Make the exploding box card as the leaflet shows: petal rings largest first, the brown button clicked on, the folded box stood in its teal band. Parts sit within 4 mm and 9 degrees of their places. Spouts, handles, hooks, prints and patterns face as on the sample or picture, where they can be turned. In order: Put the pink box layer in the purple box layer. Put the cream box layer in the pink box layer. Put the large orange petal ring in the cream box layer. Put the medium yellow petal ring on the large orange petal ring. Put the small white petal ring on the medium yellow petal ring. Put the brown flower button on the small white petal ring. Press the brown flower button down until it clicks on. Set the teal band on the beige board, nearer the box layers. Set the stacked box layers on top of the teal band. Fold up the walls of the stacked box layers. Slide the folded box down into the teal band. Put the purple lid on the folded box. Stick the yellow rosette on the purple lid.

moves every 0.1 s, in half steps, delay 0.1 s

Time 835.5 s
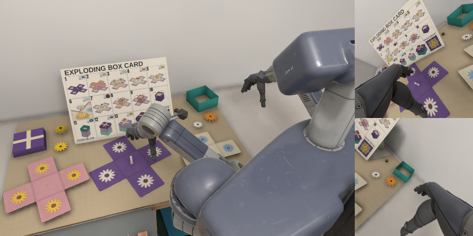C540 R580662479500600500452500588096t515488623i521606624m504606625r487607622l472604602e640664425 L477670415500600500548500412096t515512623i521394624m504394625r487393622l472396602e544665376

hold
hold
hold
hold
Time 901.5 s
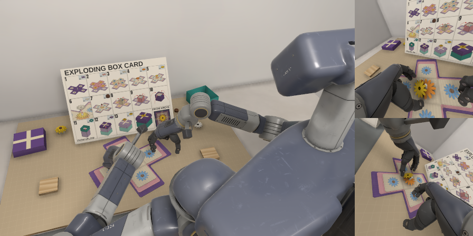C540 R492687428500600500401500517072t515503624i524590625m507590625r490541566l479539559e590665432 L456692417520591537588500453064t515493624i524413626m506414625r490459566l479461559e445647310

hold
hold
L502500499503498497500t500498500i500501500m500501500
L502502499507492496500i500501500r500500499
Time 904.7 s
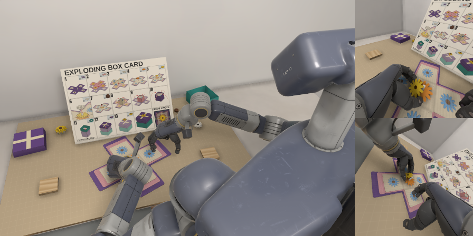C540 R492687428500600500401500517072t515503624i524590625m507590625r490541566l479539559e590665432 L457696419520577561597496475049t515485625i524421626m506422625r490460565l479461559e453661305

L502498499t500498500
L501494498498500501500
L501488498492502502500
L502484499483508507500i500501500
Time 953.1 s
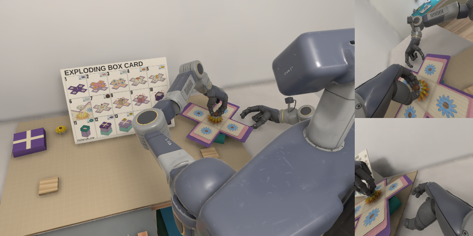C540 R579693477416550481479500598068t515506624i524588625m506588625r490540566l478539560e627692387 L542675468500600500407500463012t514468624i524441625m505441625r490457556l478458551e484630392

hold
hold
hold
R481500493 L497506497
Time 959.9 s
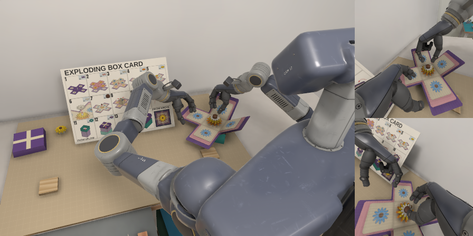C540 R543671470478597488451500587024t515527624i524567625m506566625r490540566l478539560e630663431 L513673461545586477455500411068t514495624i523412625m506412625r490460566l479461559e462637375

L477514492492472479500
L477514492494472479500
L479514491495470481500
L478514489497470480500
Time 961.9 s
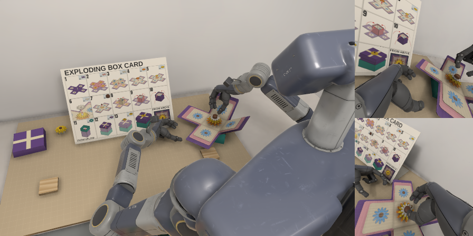C540 R543671470478597488451500587025t515527624i524567625m506566625r490540566l478539560e630664431 L503693459584550521524500403068t514495624i523412625m506412625r490460566l479461559e460670344

hold
R500506494
R497512490500502500500
R497518490
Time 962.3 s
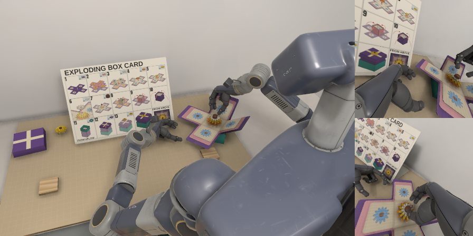C540 R543672470478597488452500587025t515527624i524567625m506566625r490540566l478539560e630664431 L503693459584550521524500403068t514495624i523412625m506412625r490460566l479461559e460670344

R498520492
R501520498
R501516498t500504500i500496500m500496500 L504498499
R501510498i500495500m500495500 L518500503e498494509
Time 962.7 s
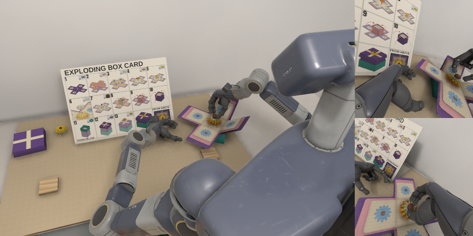C540 R542676469477597488452500588024t515527624i524567625m506566625r490540566l478539560e630667428 L503693459584550521524500403068t514495624i523412625m506412625r490460566l479461559e460670344

Rt500504500i500495500m500495500 L533500507
Rt500504500i500495500m500495500 L549502513500502500500
L561500516
Rt500501500i500499500m500498499 L551484513500502500500
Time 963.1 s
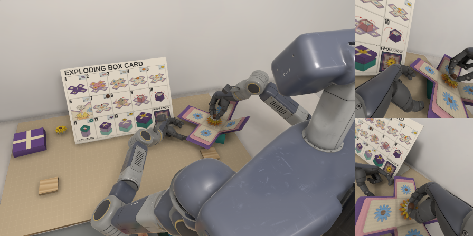C540 R542677469478597488452500588015t515531624i524561625m506561626r490540566l478539560e630668427 L509694461584550520524500403068t514495624i523412625m506412625r490460566l479461559e461669347

Rt500507498i499498499m500496498r500500499l501500499 L533464507
Rt501513496i499495498m500495497r500500497l501500497 L515450502t501500500i501500500e481468515
R499502496t501514495i499495498m500495498 L510444499e478464512
Rr500500497l501500497 L513444501e481466514
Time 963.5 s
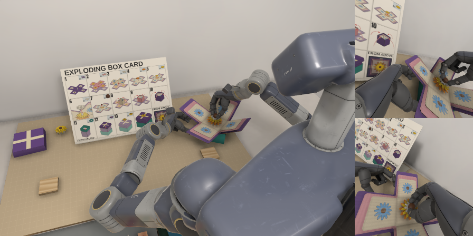C540 R543676469477597488452500588012t515532624i524558625m506559625r490540564l479539558e630668427 L517686463584550520523500403067t514494624i523413625m506412625r490460566l479461559e459665351

R497508497498500501500r500500497 L519446503e486468518
Rr500500497l500500498 L528454505e491470521
L535464507t503500500e497472526
Rr500500497l500500498 L541474507e499476527
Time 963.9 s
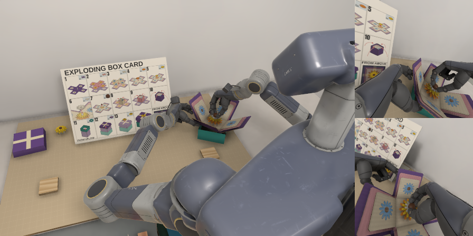C540 R543676469477597488453500588012t515532623i524558625m506560625r490540561l479539555e630668427 L521676464584550520523500403068t512495624i523412625m506412625r490460566l479461559e456658355

L539480508e503480526
Rm499494498r500501498l500501498 L535486505t504499501i501500501e504486522
L528490503e505490517
L517496502t504499500e505496511
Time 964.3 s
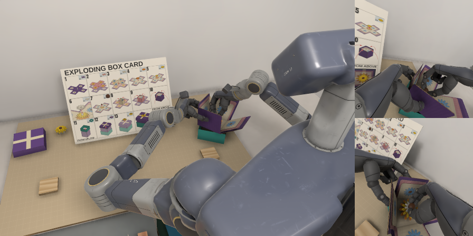C540 R542677469477597487452500588012t515533623i524558625m506560625r490540558l479540553e630668427 L529672466584550520523500403069t515496624i524411626m506412625r490460566l479461559e456653360

Rr499501499l500501499 L502498499t503502500i501497500m500496500e503500503
L484500494t503503500e498506492
Rt501509498i499497499m500495498r500501499 L468500490t502503500i501497499e495510483
Rt500503499i500499499m500498499r501500500 L451502487t501501500i500499500e493514473
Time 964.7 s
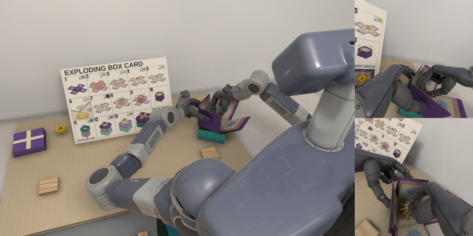C540 R542677469477597487452500588011t515533623i524558625m505560625r490541557l478541552e630668427 L528672466584550520523500403076t517499625i525407626m506409625r490460566l479461559e456653360

Rt500499500i500501500m500501500l500499501 L437502482e491516467
Rt500498500i500502500m500502500r500499501 L431502482499500504500t499499500e489510468
R501496498t500497500i500504500m500504500 L437502482498500509500i499501500e487498475
R501484498t500496500i500505500m500504500 L458506485497500518500t498495500m500502500e480474489
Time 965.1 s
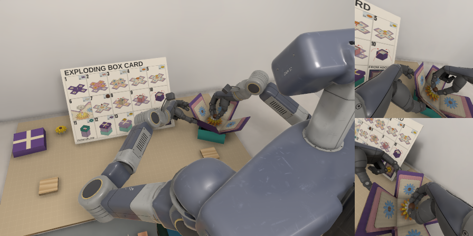C540 R542677469477597487452500588015t515531624i524560624m505562625r491541558l478540552e630668427 L514673463583552520523500403077t517499624i525407626m506408625r490460566l479461559e454655353

R506470500501502502500t500495500i500507500m500506500r500500502l500500502 L480510489493498527500t499489500i499504500m500505500r500500498l500500498e478454504
R532474504498508507500i500505501r500501505 L493512491492496531500t499486500i499506500m500507500r500500497e482444517
R563484510495516512500t500498501m501503500l501499505 L500512494493496533500t499504500i500500499m500498500r500500501l500500501e485440521
R587494513492522517500i500502501r500500503 L502510493491498534500i500498500e490440525
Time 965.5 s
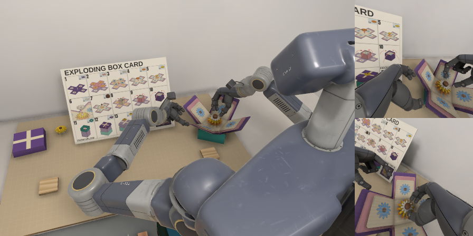C540 R547673470473596487456500590027t515526624i524567625m506568625r491541561l478540554e631667427 L509676461571568518525500403060t515488625i523411626m506414625r490460564l478461558e449647352

R598500517493526519500i500501500r499500502l501499504 L502510493490498532500
R600502518493526521500r499500502 L500510494493496527500
R595506515493524519500r500500502e526534430 L501508496496496522500
R574520511495520514500e514530438 L499504496496498516500
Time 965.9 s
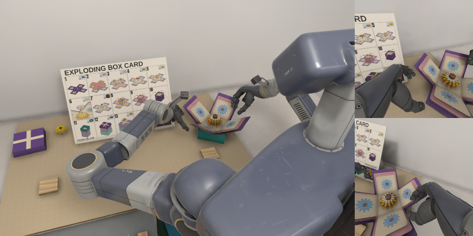C540 R567673473457590489474500597028t515525625i524568625m506569625r490541564l479539559e640675413 L509679460554583515527500404074t515498625i523408626m506409625r490460566l478461560e448636357

R548532508498514509500r500499501e500530446 L499504496497500511500
R523532502499506504500e492522465
R506524498
R499514498
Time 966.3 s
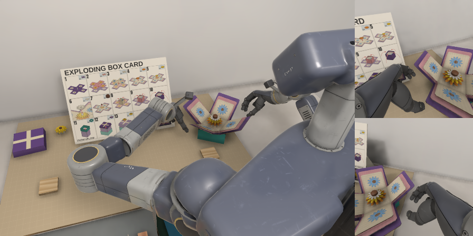C540 R576679475451587491482500598028t515525625i524568625m506569625r490540566l479539559e641681401 L508680459548587514527500404075t515498624i523408626m506409625r490460566l478461560e449633360

hold
hold
hold
hold
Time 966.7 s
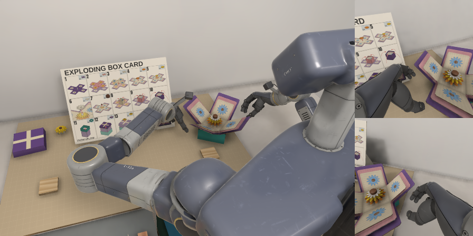C540 R576680475451587491482500598028t515525625i524568625m506569625r490540566l479539559e640682400 L508680459548587514527500404075t515498624i523408626m506409625r490460566l478461560e449633360

hold
Lt500505500i500493498m500497500r500500501
Lt500516498i499484495m500488498r499498515l501501506
Lt500528490i498474489m499478493r497477540l499494528
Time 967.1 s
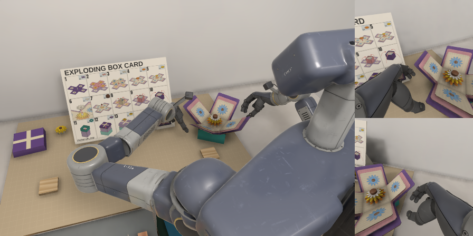C540 R576680475451587491482500598028t515525625i524568625m506569625r490540566l479539559e640682400 L508680459548587514527500404077t515500625i523407625m506408625r490460567l478461560e449633360

Lt500529485i498470484m498470487r496435544l494460544
Lt500519486r497419522l488424524
Lt500510491i499489492r501440500l492426496
Lt498505495m500492494l498458483
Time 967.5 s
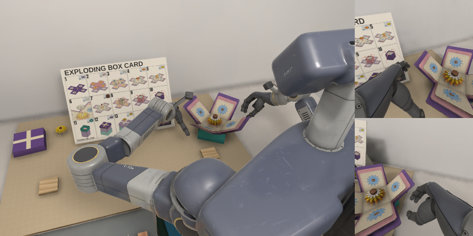C540 R576680475451587491482500598028t515525625i524568625m506569625r490540566l479539559e640682400 L508680459548587514527500404096t515532611i521374610m504377614r486401616l472421606e449633360

Lt499503497m500495496r501488493l502486488
Lt500501499r500492495l501494493
Rt500493501i500510501m500504501r500500502 Ll500495495
Rt499473500i500531497m500520500r499502516l500499505 Lt501500500
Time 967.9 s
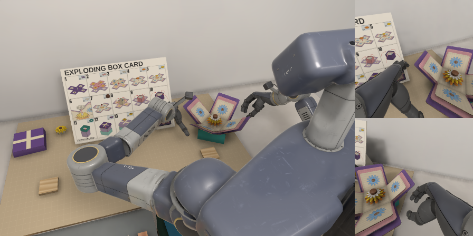C540 R576680475451587491482500598028t515525625i524568625m506569625r490540566l479539559e640682400 L508680459548587514527500404096t514536606i521371607m504370608r488371606l470378587e449633360

Rt499455494i499547490m499540495r497525542l499506529
Rt500453486i497543486m498551485r495566544l494539545
Rt499465483i497531484m498536486r498586518l490580522
Rt500481486l491575496
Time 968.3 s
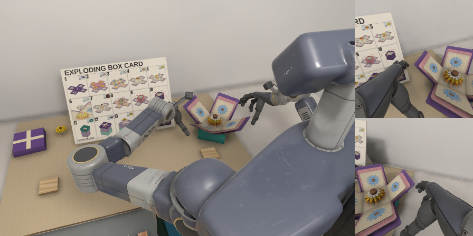C540 R576680475451587491482500598096t514483621i523614617m506609621r487565610l478547592e640682400 L508680459548587514527500404096t515536607i521371607m504370608r488369605l470376585e449633360

Rt501492493m499509494r502529489l496545478
Rt502497496r501508495l500514487
R499498496l501505494 L502498499
R492500492500502500500t500500499 L513500503502502501500
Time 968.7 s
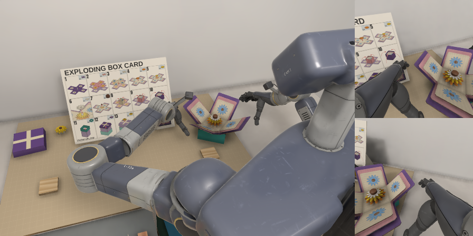C540 R576680475451587491482500598096t515464607i521630607m504629609r487629605l469623586e640682400 L508680459548587514527500404096t515536607i521371607m504370608r488369605l470376585e449633360

R483500490500504500500r500501500 L524500504504504501500
R475500490 L530500504
R470498490500502500500 L533498506
R464490489 L535490507e516490529
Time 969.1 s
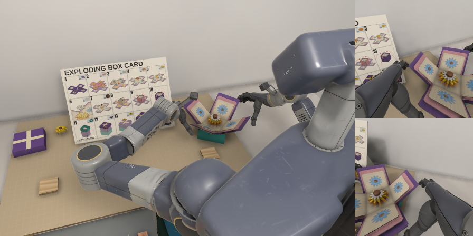C540 R573680474451587492484500599096t515464606i521630607m504630608r487631604l469625584e638683400 L513680461548587515526502403096t515536607i521371607m504370608r488369605l470376585e450634362

R460480490 L538480508498500501500
R458476489501500502500 L541476507499500498500
R455476487499500504500i501500500 L546476508500500494500i501500500
R455480487499500511500e491494519 L546480508501500489500
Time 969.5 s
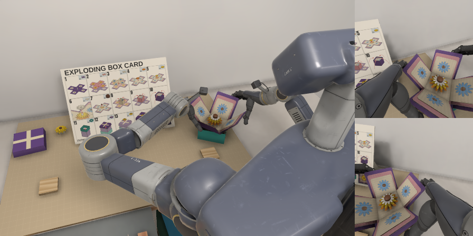C540 R564677472450586492485500599096t515464606i520630607m504630608r487631604l469625584e637682405 L521677463548586514526501403096t515536606i520370607m504370608r488369605l470376585e454632368

R458482489498500517500 L542482509504500484500
R462486490498500521500 L537486506504500478500e507518504
R466488491497500526500 L533488506506500476500t501500499
R471490491495498526500i501499501 L528490505508500475500i500500501
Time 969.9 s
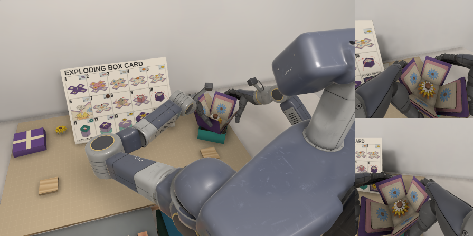C540 R555673470441580491485500599096t515464606i521630606m504630608r487631604l469625584e634682407 L530673465558580515526500403096t515536606i521370606m504370608r488369605l470376585e456634371

R475492492496498522500t501500501 L524492504506500478500
R486496494499500513500 L513496501505500486500
L506498498
Rt501500500 Lt500500501
